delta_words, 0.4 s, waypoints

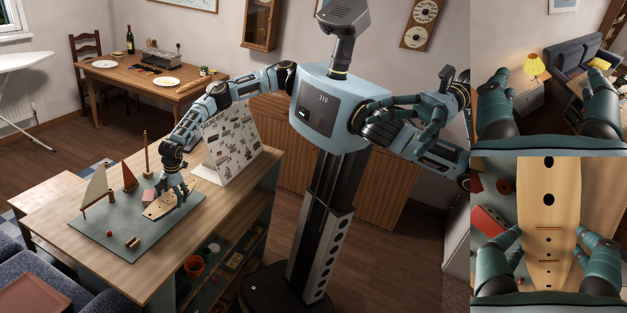R -175 838 985, 0 100 0, 86 0 -51, 72, tips 19 -44 131, 19 44 131, -19 47 131, -19 -46 131. L 349 279 589, -87 33 -38, -41 -3 91, 112, tips 19 66 131, 19 -66 131, -19 -66 131, -19 66 131. Base. Camera 924, 5 54 84, 100 -8 0

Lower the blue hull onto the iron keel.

R up 8 tipaway 0 close 15t500514499i500475497m500474498r500525498 L right 0 B500500500
